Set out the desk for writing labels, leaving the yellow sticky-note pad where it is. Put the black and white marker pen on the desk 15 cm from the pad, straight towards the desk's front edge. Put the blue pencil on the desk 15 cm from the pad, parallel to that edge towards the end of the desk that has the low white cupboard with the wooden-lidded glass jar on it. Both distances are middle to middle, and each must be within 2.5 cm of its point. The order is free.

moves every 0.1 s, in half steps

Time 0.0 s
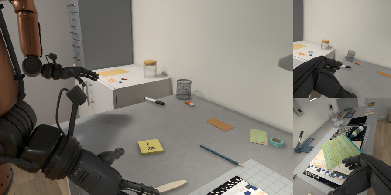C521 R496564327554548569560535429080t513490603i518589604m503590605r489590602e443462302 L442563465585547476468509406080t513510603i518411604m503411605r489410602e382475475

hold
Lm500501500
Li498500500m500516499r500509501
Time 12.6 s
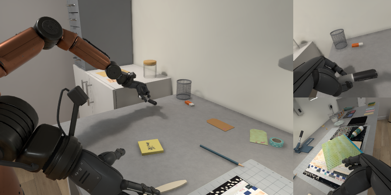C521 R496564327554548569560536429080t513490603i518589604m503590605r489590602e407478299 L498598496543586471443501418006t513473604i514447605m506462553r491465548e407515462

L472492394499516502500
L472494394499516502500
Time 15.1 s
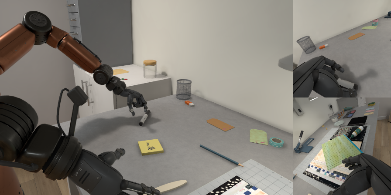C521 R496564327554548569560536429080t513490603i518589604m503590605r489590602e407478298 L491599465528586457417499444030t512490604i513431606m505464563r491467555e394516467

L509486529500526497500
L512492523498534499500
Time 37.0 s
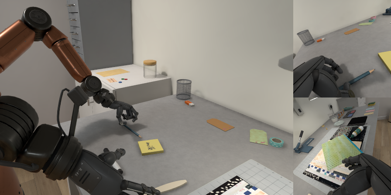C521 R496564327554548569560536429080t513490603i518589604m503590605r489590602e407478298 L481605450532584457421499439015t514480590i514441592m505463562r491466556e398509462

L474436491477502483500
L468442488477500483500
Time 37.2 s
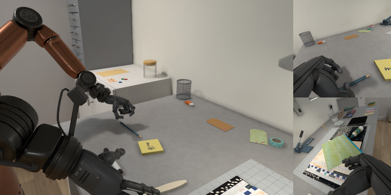C521 R496564327554548569560536429080t513490603i518589604m503590605r489590602e407478298 L479599449536580452421499439015t514480590i514441592m505463562r491466556e389509465

L468452486480500483500
L469464487483500486500
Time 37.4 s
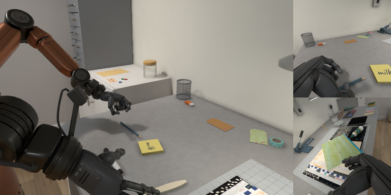C521 R496564327554548569560536429080t513490603i518589604m503590605r489590602e407478298 L475592447542572445421500439015t514480590i514441592m505463562r491466556e379511467

L473476488487500491500
L481486492492500494500
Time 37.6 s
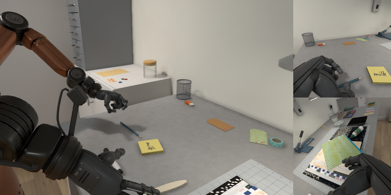C521 R496564327554548569560536429080t513490603i518589604m503590605r489590602e407478298 L472590446544569442421500439015t514480590i514441592m505463562r491466556e373512468

L488492495494500495500
L494496498
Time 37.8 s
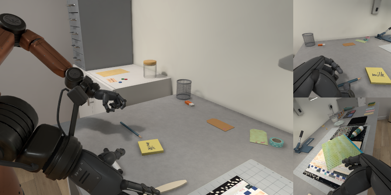C521 R496564327554548569560536429080t513490603i518589604m503590605r489590602e407478298 L471589445546567441421500439015t514480590i514441592m505463562r491466556e370514469

hold
hold
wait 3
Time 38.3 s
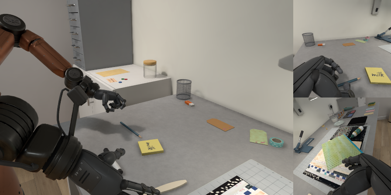C521 R496564327554548569560536429080t513490603i518589604m503590605r489590602e407478299 L471589445545567441421500439015t514480590i514441592m505463562r491466556e370514469

L500502497
hold
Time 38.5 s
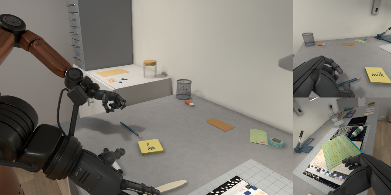C521 R496564327554548569560536429080t513490603i518589604m503590605r489590602e407478299 L471590445545567441421500439015t514480590i514441592m505463562r491466556e370515469

hold
hold
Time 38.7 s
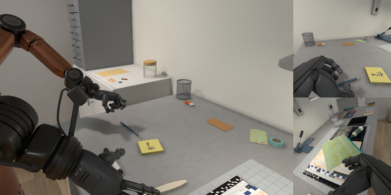C521 R496564327554548569560536429080t513490603i518589604m503590605r489590602e407478298 L471590445545567441421500439015t514480590i514441592m505463562r491466556e370515469

hold
hold
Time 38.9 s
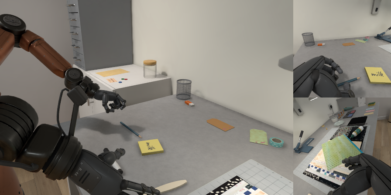C521 R496564327554548569560536429080t513490603i518589604m503590605r489590602e407478298 L471590445545567441421500439015t514480590i514441592m505463562r491466556e370515469

hold
hold
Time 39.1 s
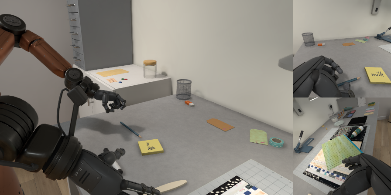C521 R496564327554548569560536429080t513490603i518589604m503590605r489590602e407478298 L471590445545567441421500439015t514480590i514441592m505463562r491466556e370515469

hold
hold
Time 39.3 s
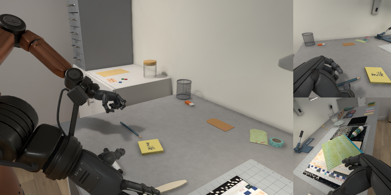C521 R496564327554548569560536429080t513490603i518589604m503590605r489590602e407478298 L471590445545567441421500439015t514480590i514441592m505463562r491466556e370515469

done
